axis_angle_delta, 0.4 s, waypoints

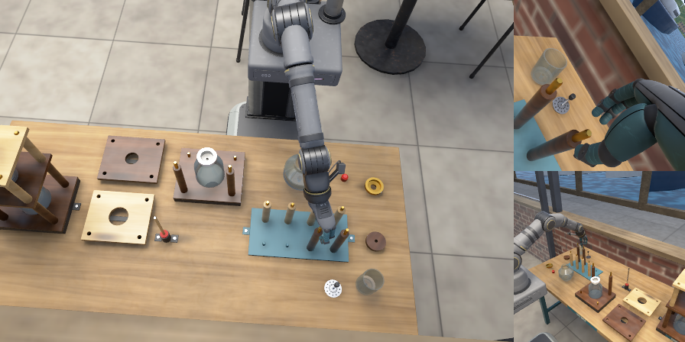R 662 126 202, 0 0 -100, 94 34 0, 38, tips 13 14 105, 18 65 106, 3 65 105. Base. Camera 1012 -47 1206, -45 0 -90, -6 100 3

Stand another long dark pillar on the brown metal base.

position: 0.0 0.0 -5.4; rotation: 0.35 -0.93 -0.10 0.2; gripper: 3.9; thumb: 0.0 0.0 0.0; index: 0.0 0.0 0.0; middle: 0.0 0.0 0.0
base: 0.0 0.0 0.0
